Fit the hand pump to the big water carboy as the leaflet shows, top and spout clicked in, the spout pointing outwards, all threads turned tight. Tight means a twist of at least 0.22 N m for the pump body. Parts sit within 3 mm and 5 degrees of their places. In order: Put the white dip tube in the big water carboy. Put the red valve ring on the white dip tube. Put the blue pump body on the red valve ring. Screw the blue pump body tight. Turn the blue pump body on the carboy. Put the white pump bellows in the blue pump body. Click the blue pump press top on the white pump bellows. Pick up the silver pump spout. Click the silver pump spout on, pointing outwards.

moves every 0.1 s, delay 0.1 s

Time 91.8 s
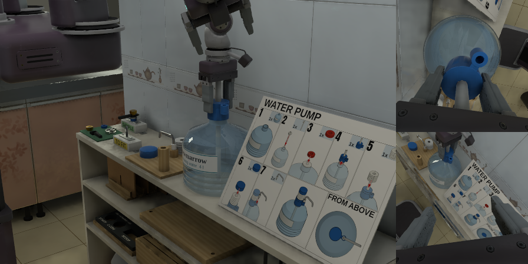C518 R513536504521573565593465509094e473431476 L514593581501600500420501440059e470482574

L498502500500551500500
L498502500500556500500
L498502500500557500500
L497502500500558500500
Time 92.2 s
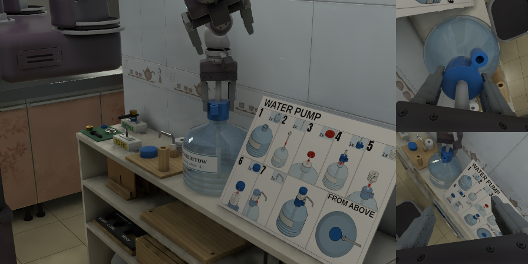C518 R513536504521573565593465509094e473431476 L514593581501600500400501504059e470482574

L497502500500557500500
L497502500500557500500
L497501500500557500500
L497501500500557500500
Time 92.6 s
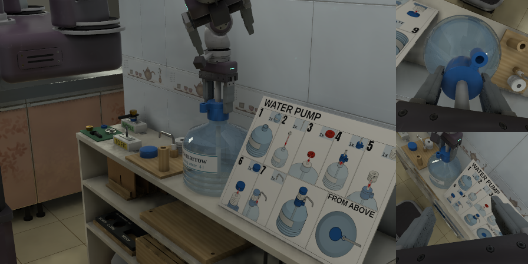C518 R513536504521573565593465509094e473431476 L514593581501600500436501577059e470482574

L497501500500557500500
L497501500500557500500
L497501501500557500500
L497500501500558500500
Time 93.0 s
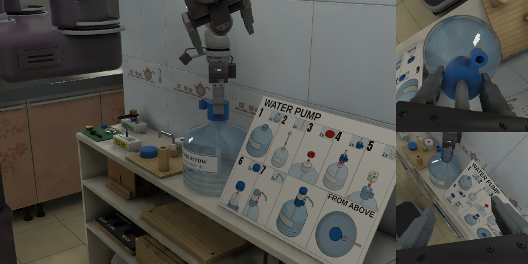C518 R513536504521573565593465509094e473431476 L514593581501600500524500597059e470482574

L497500501500557500500
L497500501500557500500
L497500501500557500500
L497500501500557500500
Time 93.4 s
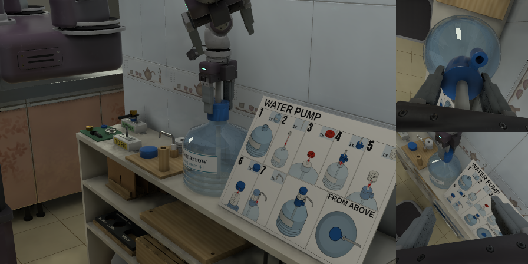C518 R513536504521573565593465509094e473431476 L514593581501600500582499557059e470482574

L497500501500557500500
L497500501500557500500
L497500501500557500500
L497500501500558500500
